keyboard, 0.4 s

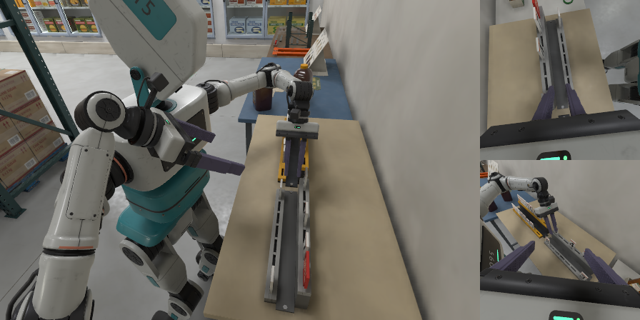R -52 350 473, 67 61 41, 51 2 -86, 128. L 155 574 650, -8 91 -42, -98 0 19, 30. Base. Camera 734, -2 62 78, 100 3 0

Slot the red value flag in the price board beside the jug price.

L> a5 r17 s94
